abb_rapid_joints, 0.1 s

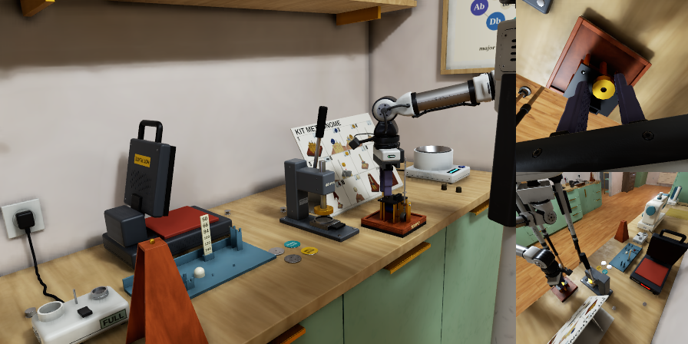R joints 56 103 -98 109 -80 79 -22, 714 -21 102, 0 0 -100, 95 -30 0, 30. Torso joints 634. Camera -248 562 446, 95 -22 -24, -24 -97 -7
MoveAbsJ [56.3,102.7,-97.6,109.1,-80.2,78.9,-21.8], vmax, fine, tool0;
g_MoveTo 29.6;
Set_torso [634.2];

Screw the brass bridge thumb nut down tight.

MoveAbsJ [56.4,102.0,-97.1,109.0,-80.7,79.7,-34.5], vmax, fine, tool0;
g_MoveTo 0.0;
